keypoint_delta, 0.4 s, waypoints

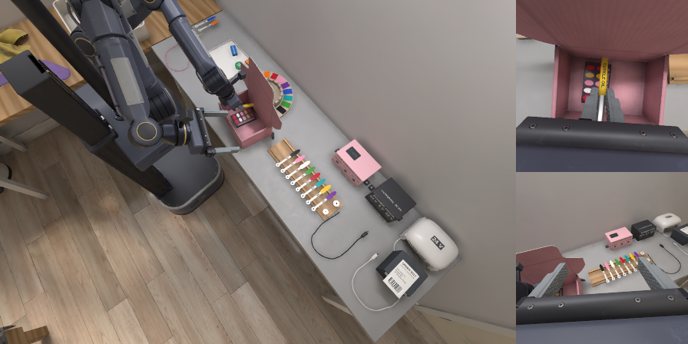R -81 635 355, 85 45 28, 31 3 -95, 110. L -75 923 645, 33 93 18, 48 0 -88, 12. Base. Camera 1063, 0 94 34, 100 0 0

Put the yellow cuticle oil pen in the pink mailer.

R499500501501500499501499499 L512562500498500504502500496 B500500500
